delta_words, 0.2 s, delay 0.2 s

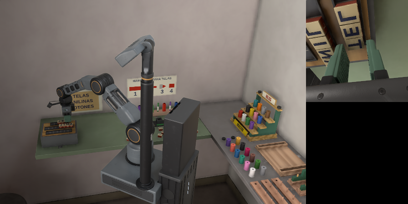R -502 986 1618, 0 100 -1, -24 1 97, 30. Base. Camera 1095, 1 47 88, 100 -3 0

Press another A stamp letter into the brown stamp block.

R right 49 up 14 near 1 cw 5
